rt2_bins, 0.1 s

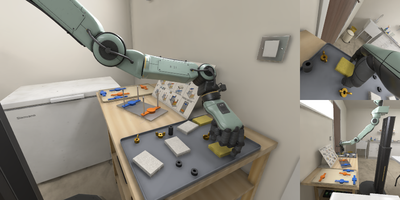R 661 -322 25, 0 0 -100, -7 -100 0, 45, tips 19 12 148, 19 100 150, 8 53 89, -13 48 80. Base. Camera 247 -593 373, 39 84 -37, 90 -42 -2

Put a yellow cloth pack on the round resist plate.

0 128 128 128 128 128 128 155 128 128 128 128 128 128 128 128 128 128 128 128 128 128 128
